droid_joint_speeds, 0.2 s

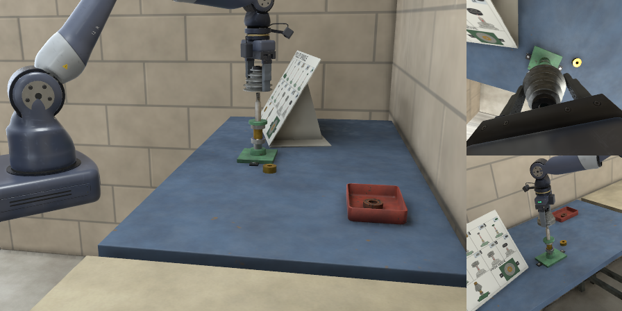R joints 8 45 53 0 81 -1, 622 -75 206, 1 0 -100, -12 -99 0, 79. Torso joints 472. Base. Camera -176 -1168 382, 53 81 -27, 84 -55 -1

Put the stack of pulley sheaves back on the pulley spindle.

[0.01, 0.07, 0.11, 0.00, -0.18, -0.01, 0.38, 0.000, 0.000, 0.000, 0.00]
